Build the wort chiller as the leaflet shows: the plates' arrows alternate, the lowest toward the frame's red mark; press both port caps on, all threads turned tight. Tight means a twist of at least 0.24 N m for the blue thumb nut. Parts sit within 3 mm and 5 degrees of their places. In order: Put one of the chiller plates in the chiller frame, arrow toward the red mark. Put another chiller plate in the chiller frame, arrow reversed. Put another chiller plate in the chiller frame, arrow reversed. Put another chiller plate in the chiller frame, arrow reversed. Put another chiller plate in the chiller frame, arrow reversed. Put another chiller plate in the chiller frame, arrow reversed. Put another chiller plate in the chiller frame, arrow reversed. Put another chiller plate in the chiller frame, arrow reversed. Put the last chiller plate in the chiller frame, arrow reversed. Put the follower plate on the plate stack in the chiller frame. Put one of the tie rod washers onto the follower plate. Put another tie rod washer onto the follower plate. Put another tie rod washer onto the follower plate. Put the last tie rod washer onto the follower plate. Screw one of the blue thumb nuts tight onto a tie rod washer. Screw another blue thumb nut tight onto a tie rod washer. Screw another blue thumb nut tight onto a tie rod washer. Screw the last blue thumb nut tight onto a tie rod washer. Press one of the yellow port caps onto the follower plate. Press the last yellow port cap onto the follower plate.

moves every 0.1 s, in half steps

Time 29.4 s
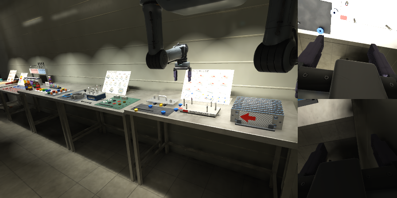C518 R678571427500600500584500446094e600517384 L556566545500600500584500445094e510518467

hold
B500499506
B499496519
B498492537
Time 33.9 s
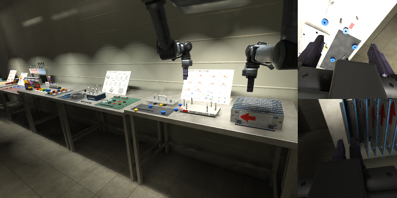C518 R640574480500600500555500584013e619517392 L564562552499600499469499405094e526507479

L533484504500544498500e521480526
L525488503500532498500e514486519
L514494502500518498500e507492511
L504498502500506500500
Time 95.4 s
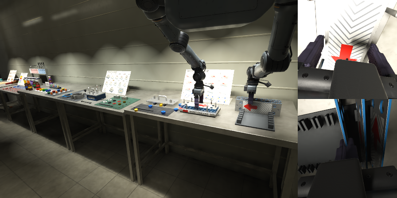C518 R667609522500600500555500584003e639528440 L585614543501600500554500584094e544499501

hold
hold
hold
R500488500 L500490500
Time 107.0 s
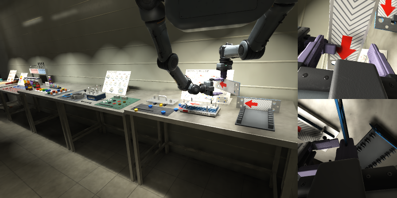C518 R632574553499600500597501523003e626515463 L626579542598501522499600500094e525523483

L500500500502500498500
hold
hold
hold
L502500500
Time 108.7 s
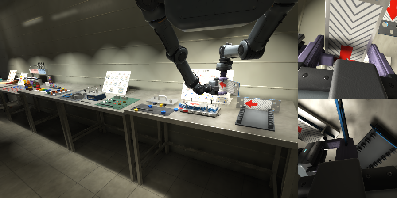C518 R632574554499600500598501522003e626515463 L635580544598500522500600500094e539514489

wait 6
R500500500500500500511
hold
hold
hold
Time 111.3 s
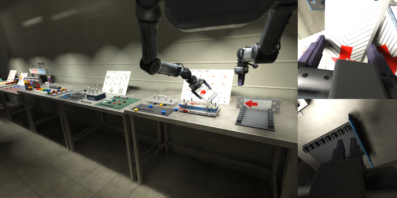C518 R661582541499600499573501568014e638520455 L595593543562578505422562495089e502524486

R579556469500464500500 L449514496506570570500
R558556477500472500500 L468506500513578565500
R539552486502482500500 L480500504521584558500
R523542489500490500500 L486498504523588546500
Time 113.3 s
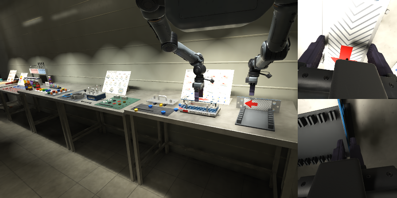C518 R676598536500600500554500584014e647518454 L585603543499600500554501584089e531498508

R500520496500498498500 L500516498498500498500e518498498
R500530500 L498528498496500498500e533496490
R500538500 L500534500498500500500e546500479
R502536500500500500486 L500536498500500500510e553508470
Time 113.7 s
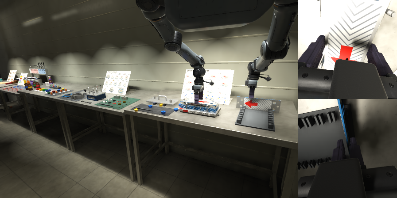C518 R676604536500600500554500584014e648516457 L585608543500600498554502584089e538498506

R500530498 L500524498e543506475
R500518502 L500512500e526502483
R500508500 Le513502492
R500502498
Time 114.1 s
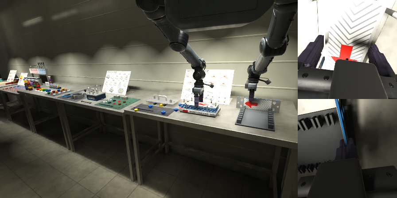C518 R676609536500600500554500584003e649513460 L585612543500600498554502584094e544498501

hold
hold
hold
hold
R500490498 L500488500
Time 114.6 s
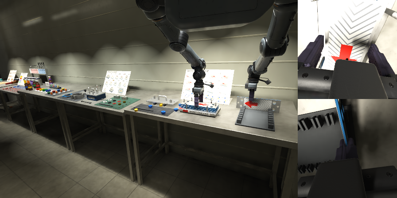C518 R676609536500600500554500584003e649513460 L585612543500600498554502584094e544498501

R500474500 L500474500500496500500
R494450503500502500500 L504454500500482500500e455478543
R489430505500504500500 L512440499500466500500
R469426513500514500500 L520446498500444500500
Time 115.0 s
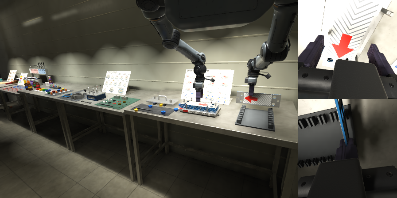C518 R674597536501600500556499583003e647518454 L587601543500600498537501593094e534494510

R444434522500526500500 L526462499498422500500
R419442533500540500500 L532478496498410500500
R404450539500548500500 L534486496500406500500
R396452542500550500500 L534488496500404500500
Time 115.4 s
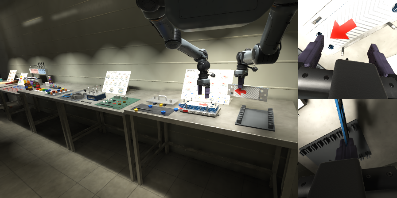C518 R656584543501600500579499561003e637520454 L594596542502600498470502595094e536494509

R396454542500550500500 L534488498498404498500
R402456541500548500500 L536488496489404491500
R411460536500544500500 L539488492480406480500
R432470526500532500500 L542488493474412465500
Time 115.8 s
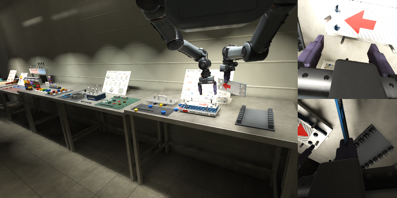C518 R637576551501600500595499532003e628517460 L601594541511599493420513558094e538496507

R458482517500520500500 L544488497476416448500
R479490508500510502500 L544486501483420438500
L545480505490424431500
L547476505498438426500e397592411
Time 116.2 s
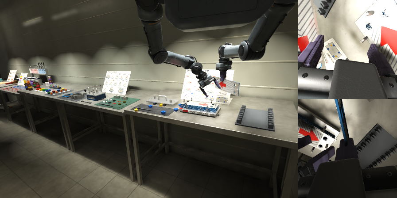C518 R631573553500600500597500523003e626515462 L612590541561579504421561496094e513513500

L547472505505454423500e431580403
L545470505511474422500
L543468503517490422500
L538468500520498425500
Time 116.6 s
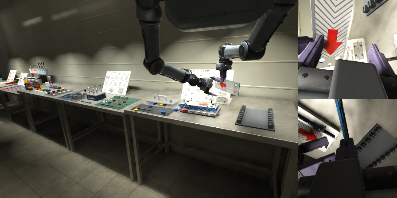C518 R631573553500600501597500523003e626516462 L622584543592533521468594491094e506526484

L532472496517500434500
L522478496513500452500
L514486498509500471500
L506494499504500485500
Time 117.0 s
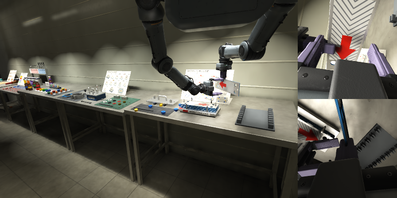C518 R631573553500600501597500523003e626516462 L626580542597501522499600500094e517525483

hold
hold
L502500498
L506502497502498500500
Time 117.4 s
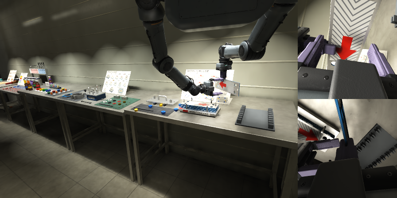C518 R631573553500600501597500523003e626516462 L626580542597500523500600500094e518525483

L512502497
L522500500502498498500
L531500507
L537500508
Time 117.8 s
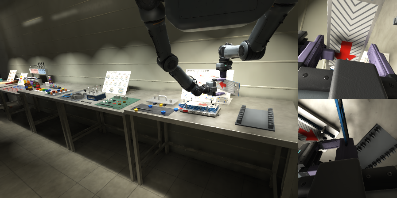C518 R631573553500600501597500523003e626516462 L631580542597498524501600501094e525523483

L529498507
L519498504
L508502501
hold
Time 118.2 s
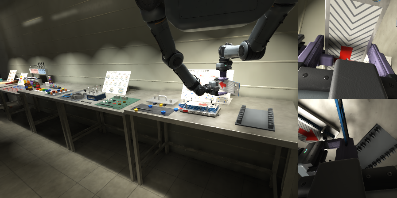C518 R631573553500600501597500523003e626516462 L635580543597498524501600501094e532520485

hold
L500500500500500500487
hold
hold
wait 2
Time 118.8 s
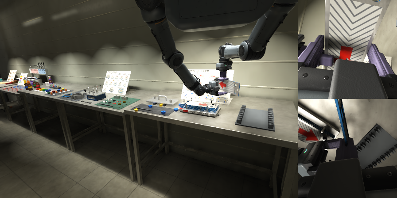C518 R631573553500600500597500523003e626516462 L635580543597498524501600501089e532520485

hold
hold
hold
R500500500500500500511
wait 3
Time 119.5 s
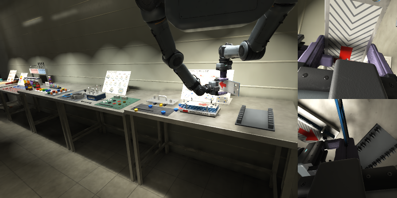C518 R631573553500600501597500523013e626516462 L635580543597499524501600501089e532520485

hold
hold
R500490500
R500474500
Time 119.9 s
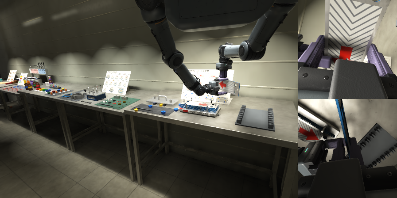C518 R631572553500600500597500523014e626516462 L635580543597499524501600501089e532520485

R500464500 L498500502500500502500
R500462500
R504472496500498500500 L488504501497496506500
R511488489500494500500 L472510503494490517500
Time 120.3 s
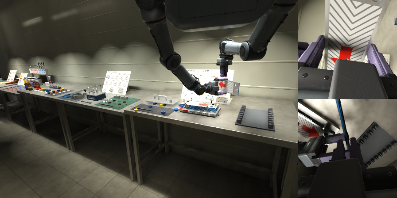C518 R632565552500600501597499525014e627516462 L633580543597504526496600500089e529522484

R514500480498490500500 L454518503493484527500e414546451
R521504471498482500500 L436520507488476536500e418546429
R532504464500476500500 L425522510483468542500
R539508453500472500500 L413526510479460547500
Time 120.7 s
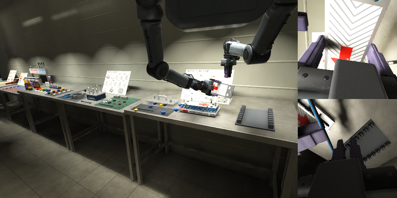C518 R637565547500600500593500536014e629520457 L621585545587530540473595488089e510531470

R546508445500466500500 L398530509469450550500e449520437
R555508435500462500500 L388532510462442553500
R559512431500458500500 L394530504453444551500
R561514431500456498500 L409526498445452550500
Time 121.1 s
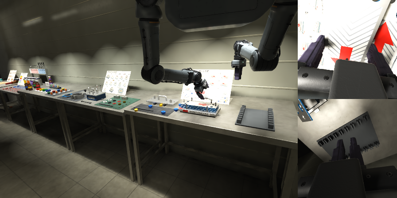C518 R650568531500600501576500565014e630527445 L594593546542576550451565442089e504534460

R562516429500456498500e510526443 L437522495441468549500
R560516429500456500500 L465520492440484543500
R562518429498456500500 L485526488442492539500
R560520429498456500500 L494532487449498534500
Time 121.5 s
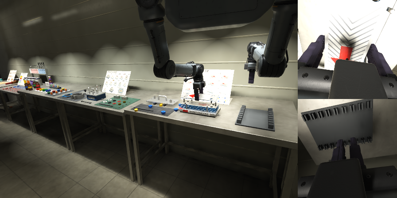C518 R663572515500600500550500586014e631532433 L586599544509598514447517417089e519531467

R560518429500456500500 L501528490464500524500
R560518427500456500500 L501520494477500515500
R560518427500456498500 L502510496
R560514429500456498500
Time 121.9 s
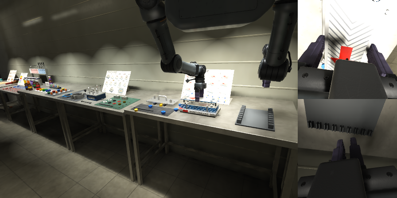C518 R677576499500600501519499598014e629534425 L586603542500600500446500416089e529526475

R560512427498454500500 L502500500500500500500
R560510429498456500500
R555508435500460500500
R546506445500466500500
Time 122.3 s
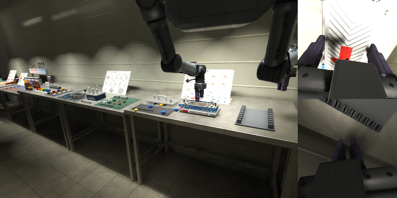C518 R690578484500600501487499599014e627535423 L586603542500600500446500416089e529526476

R534504460498474500500
R522502477498484498500
R509500491500494498500
R502500496
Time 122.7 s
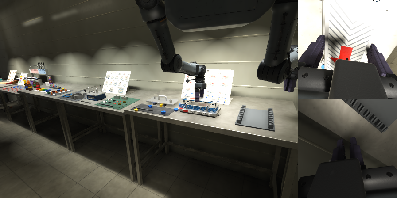C518 R694578480500600500477500597014e627535423 L586603542500600500446500416089e529526476

hold
hold
L500504500500502500500
L500512502500502502500
L498526502
